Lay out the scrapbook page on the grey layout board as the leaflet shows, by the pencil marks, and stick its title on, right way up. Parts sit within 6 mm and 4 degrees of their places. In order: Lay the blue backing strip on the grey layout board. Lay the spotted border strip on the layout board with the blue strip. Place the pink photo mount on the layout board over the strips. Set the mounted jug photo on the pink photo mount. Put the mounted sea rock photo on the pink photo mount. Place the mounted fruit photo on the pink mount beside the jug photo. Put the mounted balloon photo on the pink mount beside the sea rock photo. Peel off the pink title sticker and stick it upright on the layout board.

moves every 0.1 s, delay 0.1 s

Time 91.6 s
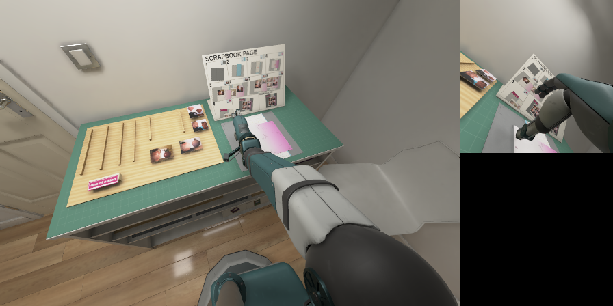C555 R506618374490574566488433573083t515498625i521595626m504595626e529544250 E577555

B491500505
B480500511
B465500517
B453499523
B444499528
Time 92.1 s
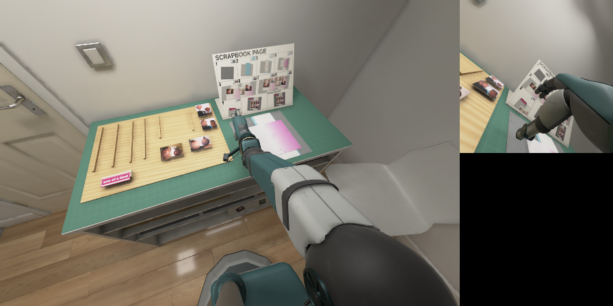C555 R505619374489574566488433573083t515498625i521595626m504595626e529544250 E577555

R499500499 B440499529
B439499529
B442498529
B448499526
B458499519
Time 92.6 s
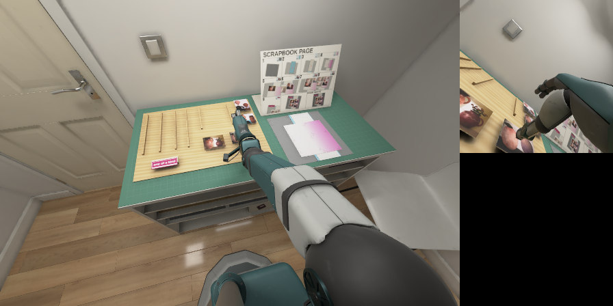C555 R506619374489574566488433573083t515498625i521595626m504595626e527544250 E577555

B471500513
R502500500 B486500507
hold
hold
R499499500
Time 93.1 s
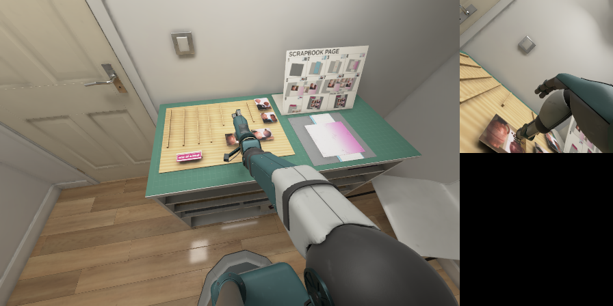C555 R506619374490574566488433573083t515498625i521595626m504595626e530544250 E577555

hold
hold
R500502501493500499500
R500504502487500498500
R500505502484500497500
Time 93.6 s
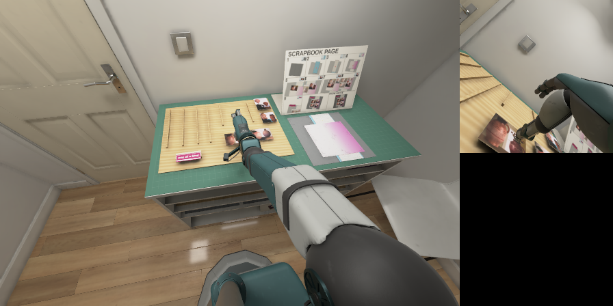C555 R506619374490577563488436576083t515498625i521595626m504595626e530544250 E577555

R501505502483500497500
R500506502483500497500
R500507502483500498500
R500508502483500498500
R501509502483500497500
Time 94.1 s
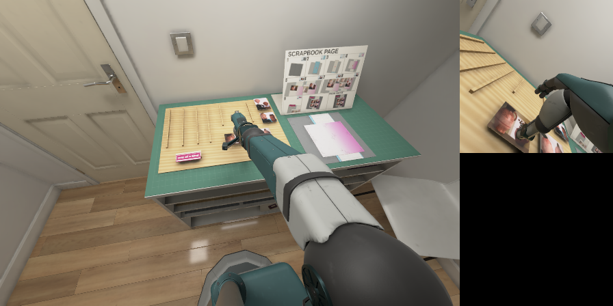C555 R506624374494594534485466593083t515498625i521595626m504595626e529546253 E577555

R500511502484500497500
R500514503484500497500
R500518502486500498500
R500520501488500498500
R499517501493500499500
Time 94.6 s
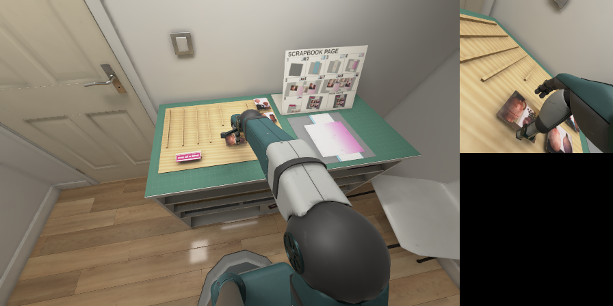C555 R506632374499600506484494599083t515498625i521595626m504595626e528553261 E577555

R500512501
R501509500
R501508499
R500505500500500500500
R500501500
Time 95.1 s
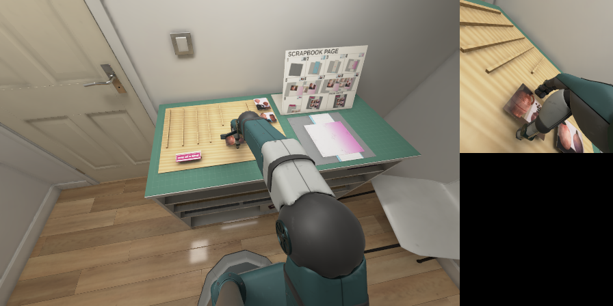C555 R506638374500600502484498599083t515497625i521595626m504595626e528555263 E577555

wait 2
Rt500504500i500496500m500496500
hold
Ri500496500
Rt500504500i500496500m500496500
Rt500504500
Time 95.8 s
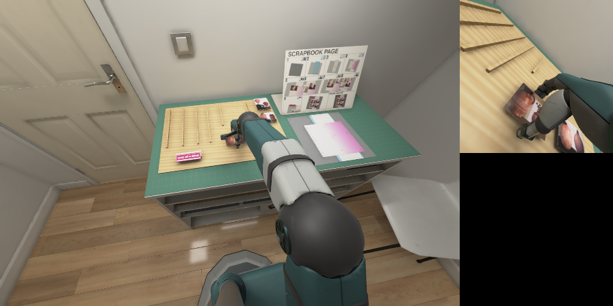C555 R506637374500600502484498599075t515500624i521590626m504591626e528555263 E577555

Rt500505500
Rt500503500m500499500
Rt500503500i500499500
R500499500i500498500m500499500
R500495500
R501488498502500500500m500498500
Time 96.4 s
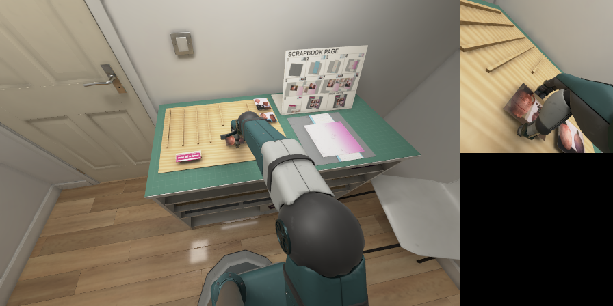C555 R506637374500600502484498599072t515503624i521589626m504590626e528555263 E577555

R502480494505500501500t500503500i500498500
R504478489509501502500
R507479483513501502500
R508483479515501502500i500498500
R508487478516501502500
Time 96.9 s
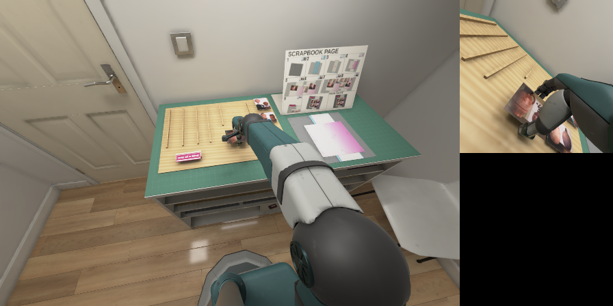C555 R508627369497598517485482597071t515503624i521588625m504589626e530544251 E577555

R508491479517501502500
R508493479517501502500
R509494478517501502500t500502500
R509496478517501502500t500501500i500499500
R508497480516501503500
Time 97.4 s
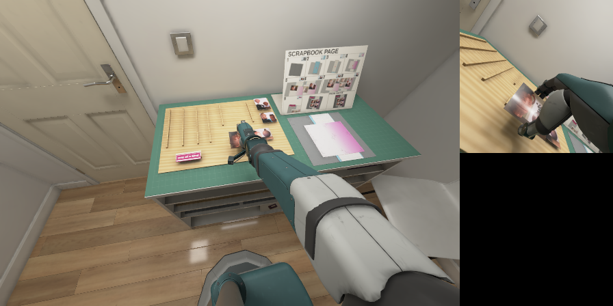C555 R512623360494589545488455588071t515503624i521588625m504589626e532538240 E577555

R507498482515501502500
R505498486511501501500
R503499493505500501500
hold
R500501501500500500500
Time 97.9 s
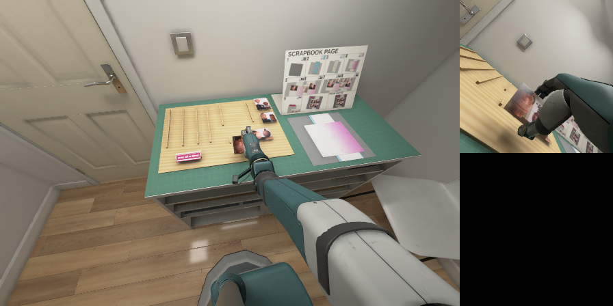C555 R515621352492577564491436576071t515503624i521588625m504589626e533536236 E577555

hold
hold
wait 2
R499499500
hold
hold
